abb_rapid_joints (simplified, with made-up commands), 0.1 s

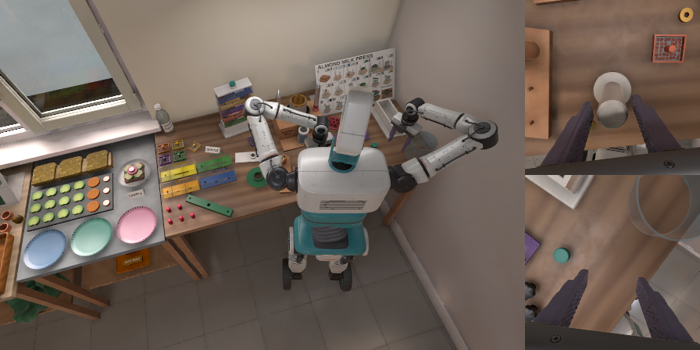R joints -25 123 19 117 -66 69 84, 383 -350 129, 0 0 -100, -75 -66 0, 70. L joints 115 22 -106 125 106 -72 -64, 304 54 107, 0 0 -100, 32 -95 0, 57. Torso joints 388. Base. Camera -613 224 1391, 54 6 -84, 3 -100 -5
T_ROB_R: MoveAbsJ [-24.5,123.0,19.2,116.9,-66.3,69.4,83.8], v10, fine, tool0;
T_ROB_R: g_MoveTo 69.8;
T_ROB_L: MoveAbsJ [114.7,22.4,-106.2,125.0,105.8,-72.3,-64.4], v10, fine, tool0;
T_ROB_L: g_MoveTo 57.0;
Set_torso [388.0];
Set_base [0.0,0.0,0.0];

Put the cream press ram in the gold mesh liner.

T_ROB_L: g_MoveTo 31.8;
Set_base [-0.2,0.0,0.0];
